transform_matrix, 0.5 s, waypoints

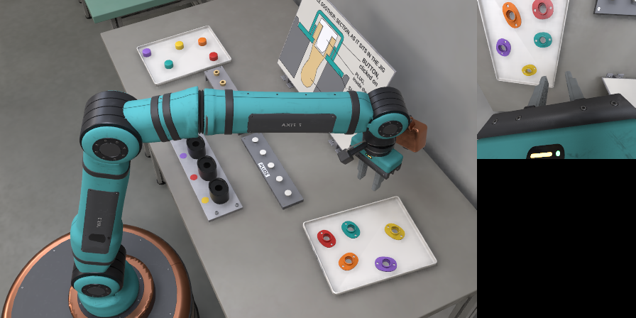R 774 -61 980, 0 0 -100, -52 85 0, 34. Camera 407 -778 2003, 6 63 -78, 99 -13 -4
matrix: -0.853 -0.522 0.002 0.774 -0.522 0.853 0.000 -0.061 -0.001 -0.001 -1.000 0.980; gripper: 0.034

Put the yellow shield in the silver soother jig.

matrix: -0.792 -0.611 0.004 0.831 -0.611 0.792 -0.007 -0.139 0.001 -0.008 -1.000 0.910
